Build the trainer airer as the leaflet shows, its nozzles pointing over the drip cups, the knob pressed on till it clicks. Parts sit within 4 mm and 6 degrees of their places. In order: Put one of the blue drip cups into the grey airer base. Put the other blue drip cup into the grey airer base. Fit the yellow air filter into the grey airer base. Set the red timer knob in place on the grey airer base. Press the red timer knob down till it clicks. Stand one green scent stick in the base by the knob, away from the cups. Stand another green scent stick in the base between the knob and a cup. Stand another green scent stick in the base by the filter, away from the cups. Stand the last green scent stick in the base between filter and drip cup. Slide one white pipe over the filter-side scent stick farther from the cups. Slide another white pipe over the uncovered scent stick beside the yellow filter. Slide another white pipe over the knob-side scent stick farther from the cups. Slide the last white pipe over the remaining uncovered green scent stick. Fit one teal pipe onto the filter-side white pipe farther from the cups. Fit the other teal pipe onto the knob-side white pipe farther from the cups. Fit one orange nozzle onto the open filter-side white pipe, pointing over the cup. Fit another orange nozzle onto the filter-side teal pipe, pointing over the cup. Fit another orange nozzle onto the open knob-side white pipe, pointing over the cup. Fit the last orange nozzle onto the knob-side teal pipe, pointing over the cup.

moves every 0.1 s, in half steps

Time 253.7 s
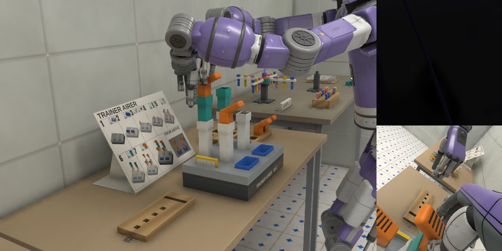C515 R513547569498600501445500416032t515523624i524570625m506570625r489543556e574512643 L499553519500600500497500400020t515471624i523436626m506436625r490460566e565519492

R500504500
hold
hold
Rt503521494i498489497m500489496
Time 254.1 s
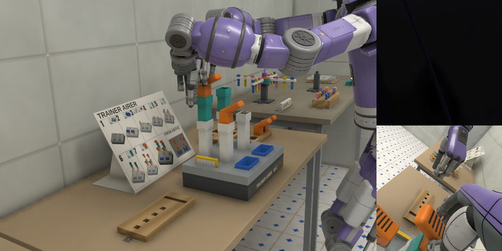C515 R513547568498600501445500416032t515523624i524570625m506570625r489543556e574512643 L499553519500600500497500400020t515471624i523436626m506436625r490460566e565519492

Rt501507499i499496499m500496499
Rt500499500i500501500m500501500
Rt499499500i501501500
Rt499499500i501502500m500502500
